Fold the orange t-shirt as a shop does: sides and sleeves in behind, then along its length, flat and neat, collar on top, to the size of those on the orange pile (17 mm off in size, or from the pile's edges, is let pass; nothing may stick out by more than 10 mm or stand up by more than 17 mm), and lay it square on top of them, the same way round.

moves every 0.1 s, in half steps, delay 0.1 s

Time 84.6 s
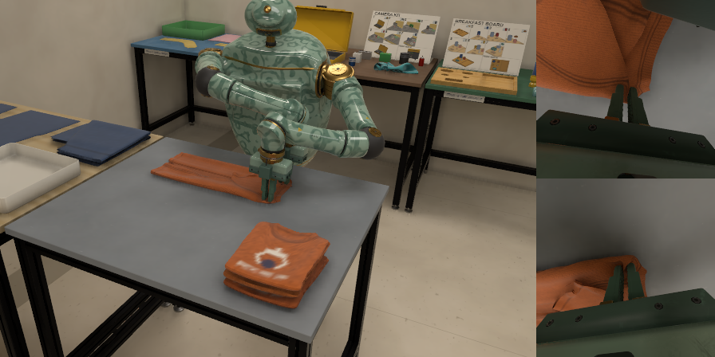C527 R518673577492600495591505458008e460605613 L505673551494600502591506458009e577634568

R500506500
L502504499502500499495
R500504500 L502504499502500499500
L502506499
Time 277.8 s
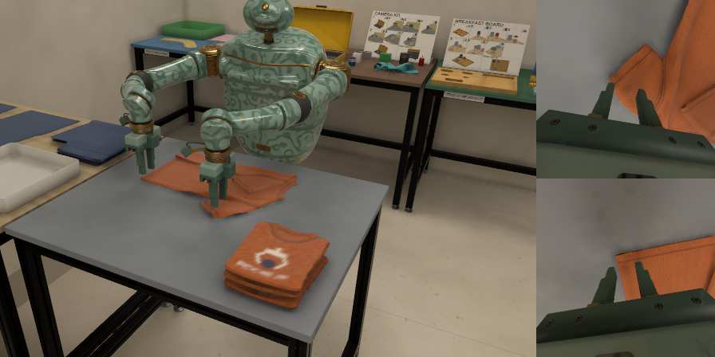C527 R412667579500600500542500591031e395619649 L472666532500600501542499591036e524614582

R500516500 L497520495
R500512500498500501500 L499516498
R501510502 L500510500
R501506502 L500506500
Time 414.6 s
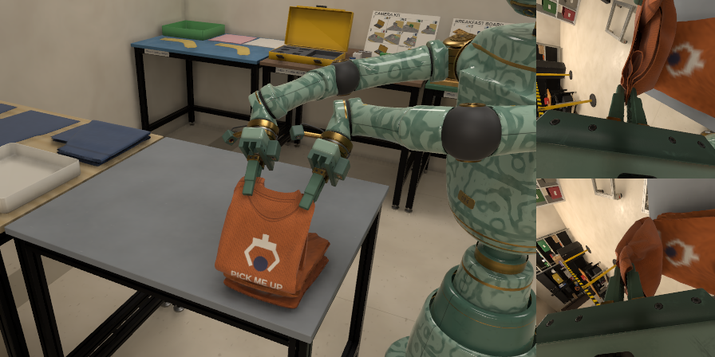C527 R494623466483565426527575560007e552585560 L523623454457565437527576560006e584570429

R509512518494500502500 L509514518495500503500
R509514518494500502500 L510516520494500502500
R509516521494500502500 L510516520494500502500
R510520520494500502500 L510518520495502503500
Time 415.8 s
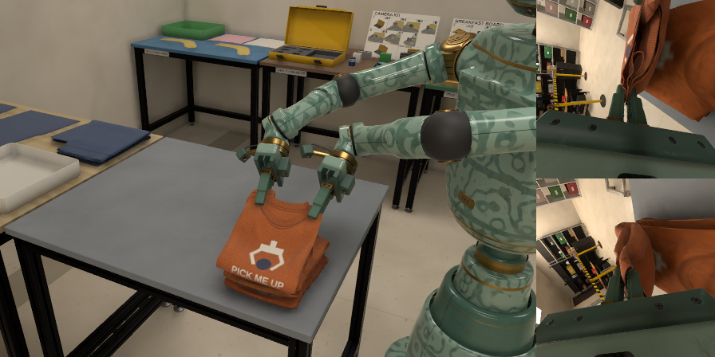C527 R500637479479553418521585549007e559599579 L529637467454553429522585549006e583579446

R510524520492500503500 L511524521492500503500
R509522518492500503500 L510522520494502502500
R508520516494500502500 L508520516495502503500
R507518515494500502500 L507520515495500503500
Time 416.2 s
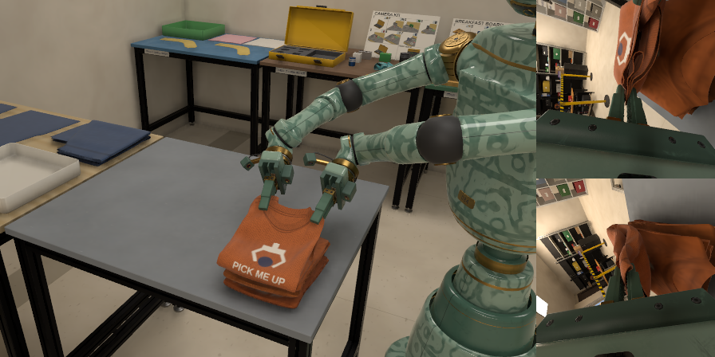C527 R502642484478548415519588544007e562605583 L531642472453548426520588544006e584584453

R507518515495502503500 L507516515495500503500
R507516515495502503500 L509516513496500500500
R505512511 L506514513496500500500
R505512508496500500500 L505512511
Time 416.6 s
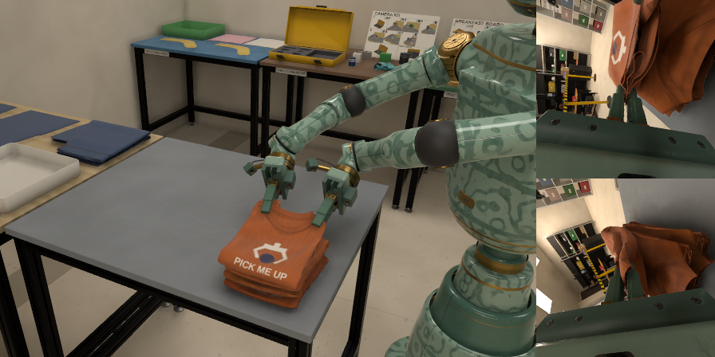C527 R503646487476544413518590541007e566609586 L532646475452544424519589541006e585588458

R505512508 L505510508498500501500e507522507
R505510508498500501500 L504510507498500501500e508526505
R504506507498500501500 L503508505498500501500e508522505
R502504503 L503504505
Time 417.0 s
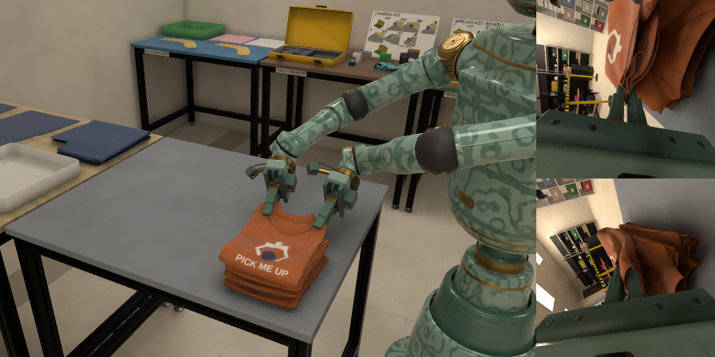C527 R504649489476542413518590539007e568612587 L533649477452543424518590539006e587593460

hold
hold
hold
L502498499498500501500
hold
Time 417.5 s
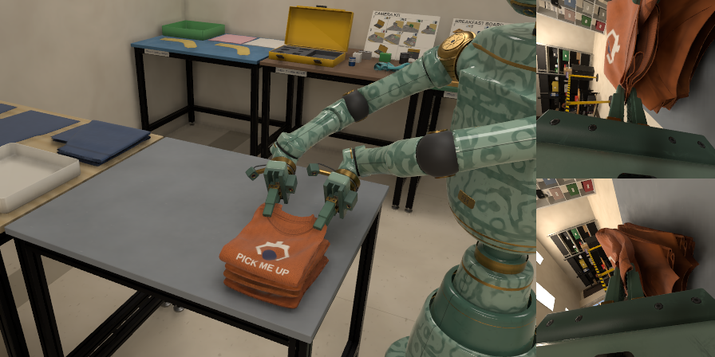C527 R504650489476542412517591539007e568613587 L533650478451542424518590539006e588594461

hold
L500500500
hold
hold
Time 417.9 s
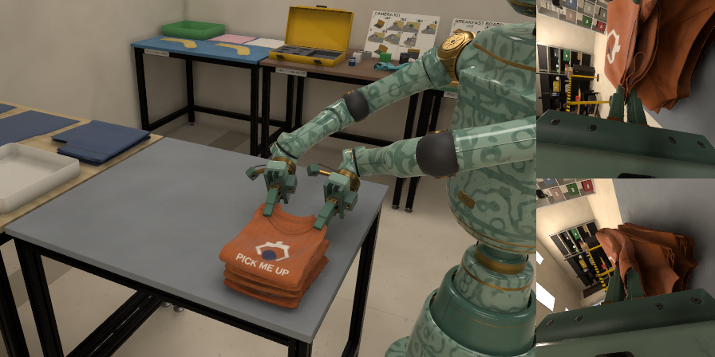C527 R504650489476542412517591539007e568613587 L533650477451542423517591538006e588594461

R501500502498500501500 L502502503
R502504503 L502504506499500503500
R503506505498500501500 L502506506
R502506506 L504508507498500501500e506516506
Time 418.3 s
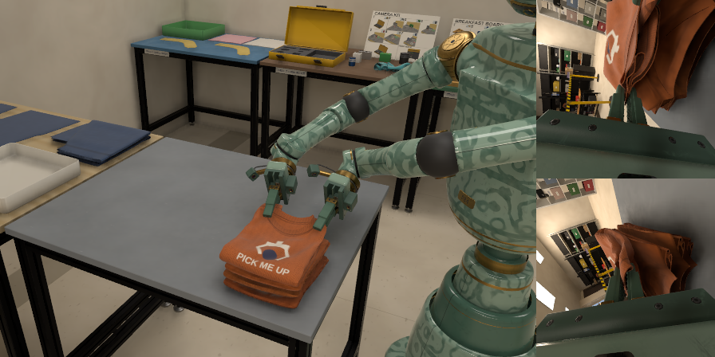C527 R505651490476541412517591538007e569614587 L533651478451541423516591538006e588595462

R503508508496500500500 L504508507e509522506
R504508507 L504508507497500502500e510520508
R504506507497500502500 L504508507e509514511
R504508507 L504508507e508512512
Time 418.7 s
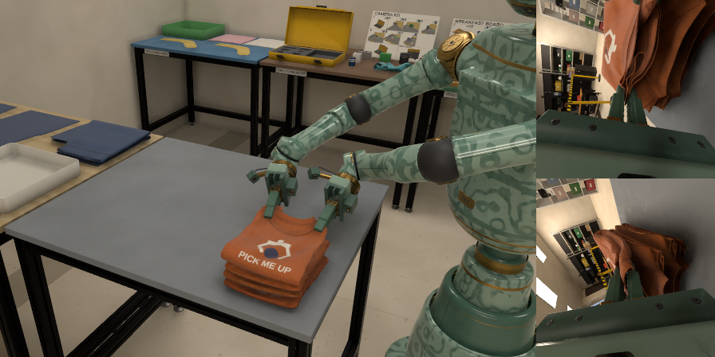C527 R505653491476539411516592536007e571615587 L534653480451539422516592536006e590599464

R503508508498500501500 L504508507498502501500e510514508
R503506505 L504506507e509520506
R502504503498500501500 L503504505498500501500e510520505
R502504503 L501504502e508518505
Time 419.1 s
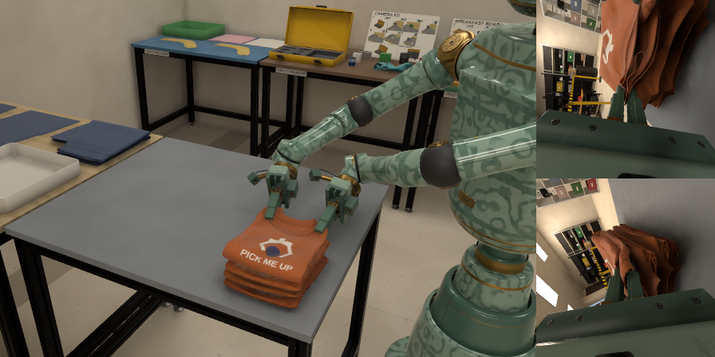C527 R506655493476538411515592535007e573617588 L535654481450538422515592535007e593603466

hold
L503502501500500500500
hold
hold
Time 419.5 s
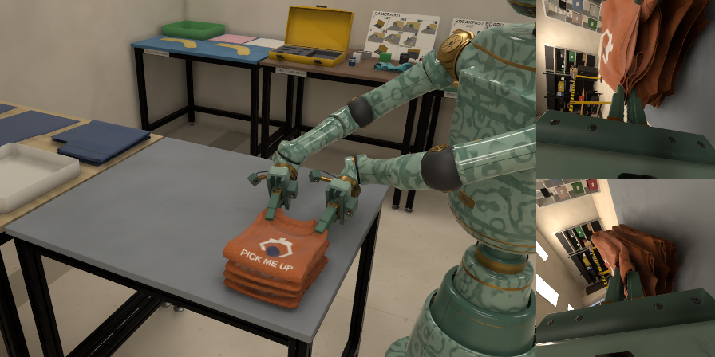C527 R506655493476538411515592535007e573618588 L535655481450537422515593535006e593604466

hold
hold
R501498502
hold
hold
R500498500
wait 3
R503498501499500498505 L501496502500500500503
R503496501499500498506 L499496503501500497507
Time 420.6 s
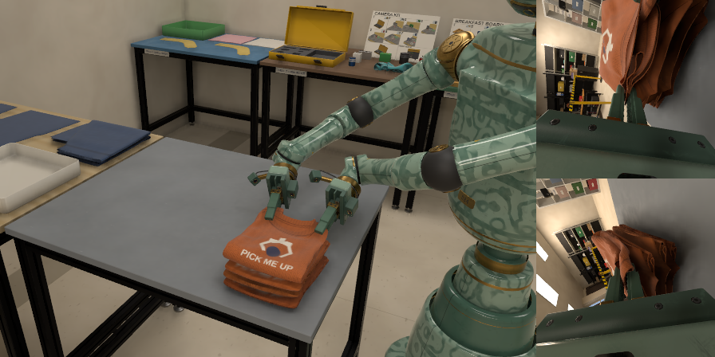C527 R506655493476538411515592535007e573618588 L535655481450537422515593535007e593604466

L499496503
R500496500500500500510 L502498503500500500504
R501496502
R502498503500500500505 L502500503503500501500
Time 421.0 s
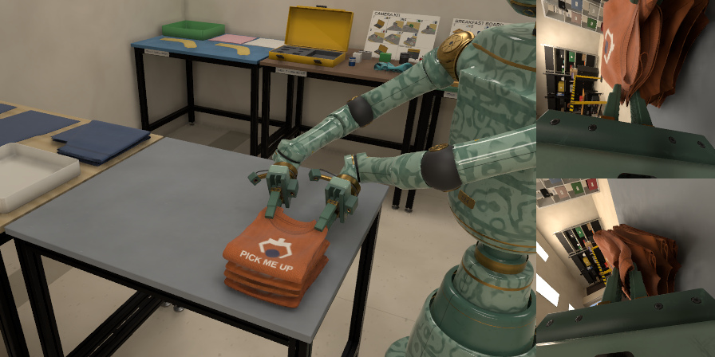C527 R506654493476538411516592535017e573617588 L535654482450538422516593534016e593604466

R502498503502500499500 L503498505504500500500
R503498505504500500500 L503498505505500497500
R504500507508500497500 L503498508507500496500
R507500510511500495500 L505500511509500496505
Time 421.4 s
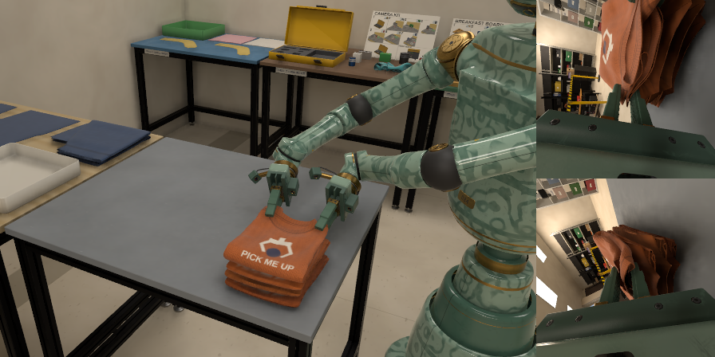C527 R506654494476540412517591537018e572616589 L535654483451541423517591537017e593604465

R508498512511500495500 L506500513512500497500
R507500515511500495500 L509500513513498494500
R507498519511500495500 L510500520511498495497
R512498526509500496504e495472525 L512500523509500496500
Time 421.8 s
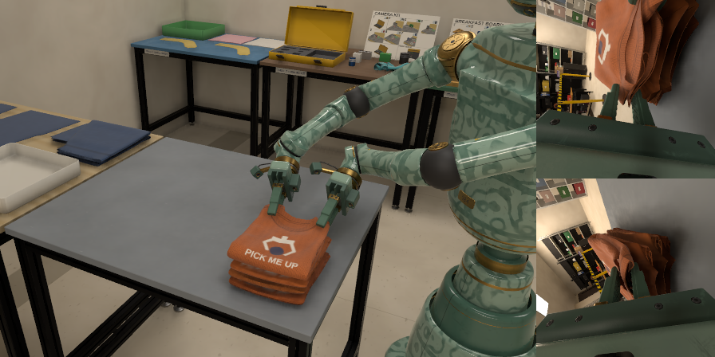C527 R508654497478549415520587545018e570612593 L536654486453549426520587545021e592602464

R517498530509498496500 L514498529509500496500
R514496529509498496497 L514498529509500496500e505510508
R512498523511500495500 L512496523509500496500e506510501
R509496518511500495500 L509496518511500495500
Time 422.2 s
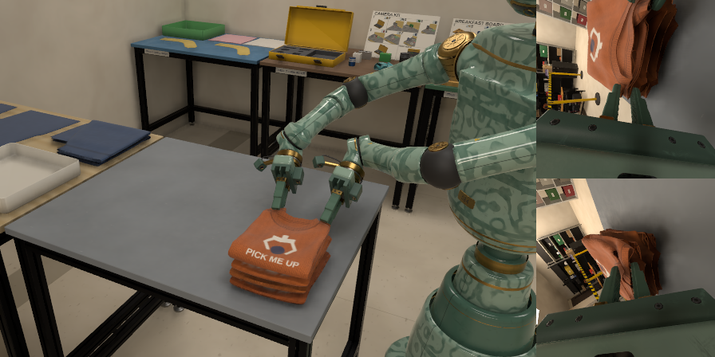C527 R511654504480556420523582552019e569605599 L540654492455556431523582552018e593603466

R505496508 L507498510508500497505
L502498503
L500498500500500500497
R500498500500500500504
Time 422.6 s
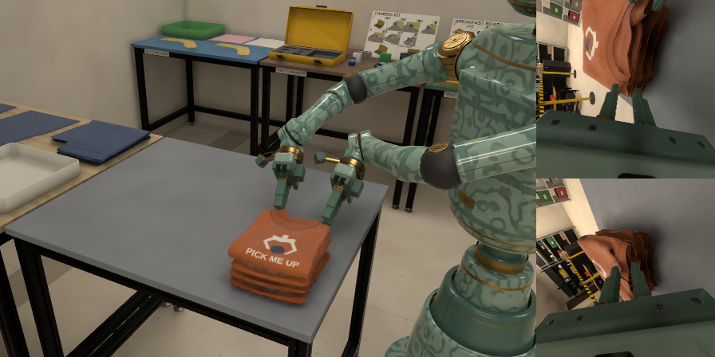C527 R511653505480559421524581554019e569603600 L540653494455559433524580555023e593603466

hold
R502498499500500500497
R502500499
hold
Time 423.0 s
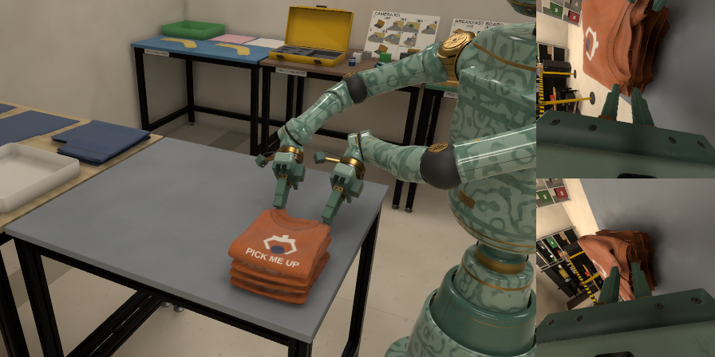C527 R511653505481559421524581554020e569603600 L540653494456559433524580555020e593603466

hold
hold
R501494502502500499500 L500496500500502500500
R502488503503500498503 L503492501502502499503
R502484503506498498500 L504488502503500498500
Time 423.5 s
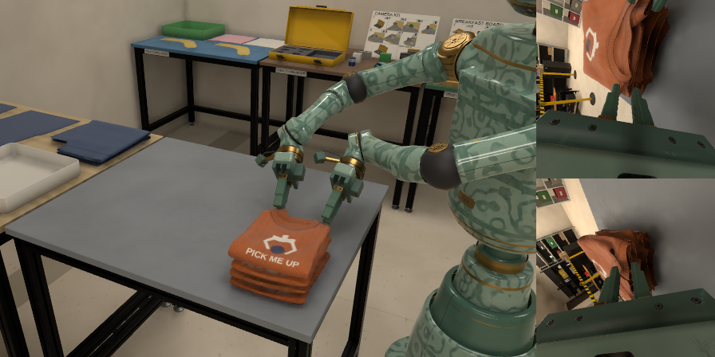C527 R511653505481559422525580555020e569603600 L540653494455559433525580555020e592603466

R502484503508498497494 L501484502506500498494
R502484503508500497500 L501482502508500497500
R501482502508500497500 L501480502509500496495
R503478501509500496500 L501478502509500496500
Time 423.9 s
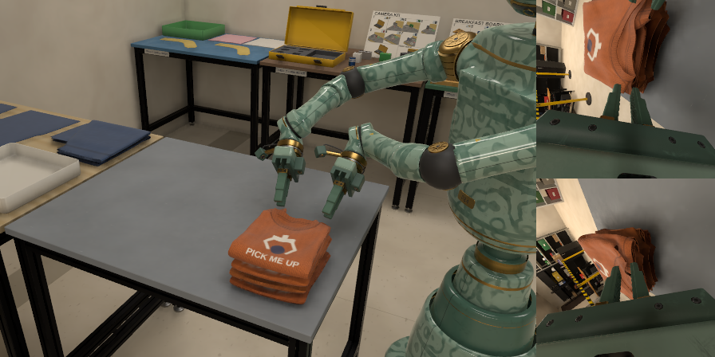C527 R512649506482564425526576559017e568599601 L541650494456564437526576559016e591602463

R502476499511500495497 L500476500509500496500e485476481
R499472498513500494507 L500472496511500495500e480462477
R498470494513500494500 L497470492513498494495e480458473
R495464484513500494500 L495464484515498493500e483462466
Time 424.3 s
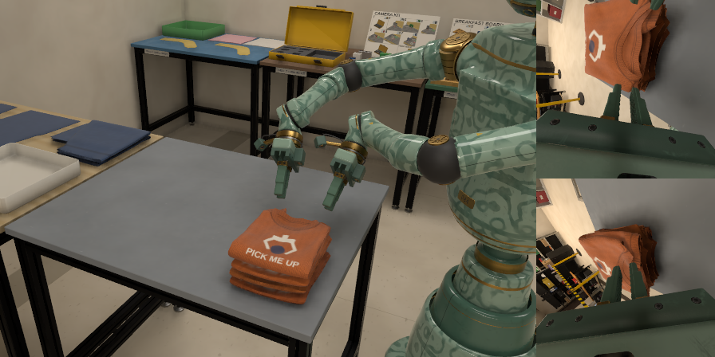C527 R511644506485571431529570565014e565594600 L540644494458570442529571565011e588596459

R492462477515500493495 L490460478515500493500e483464456
R488458470516498495500 L486460471515500493500e487468451
R485460467517498494500 L485462467516500492497
R484464465517500494500 L483464463515500493506
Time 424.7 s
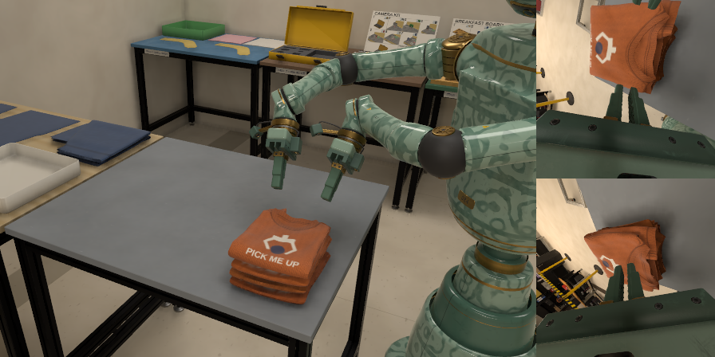C527 R509635500489578439532561573008e559587593 L538636489463579451532561572006e584588449

R485470462516500495500 L485470462515500493500
R486478464515500493500 L486478464514500496500
R485482467513500494500 L484482465514498496500
R485484467514500496503 L484486465513498494500
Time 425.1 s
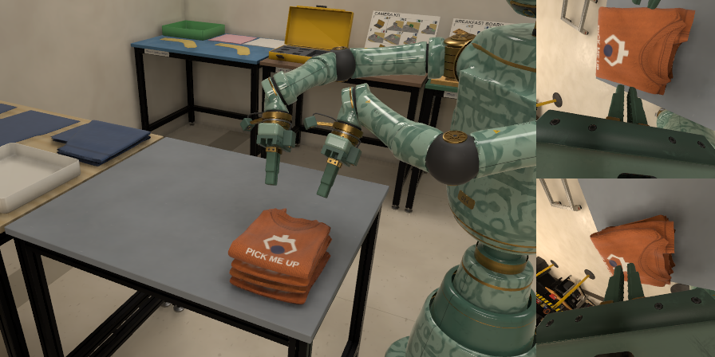C527 R505629492493585448535550579008e553581580 L534630481466585460535551579007e584586438

R484486465514500496503 L484488465511500495503
R483488463511500495495 L486488464511500495503
R484490465511500495489 L487490465511500495490
R485490467511500498500 L485492467509500496500
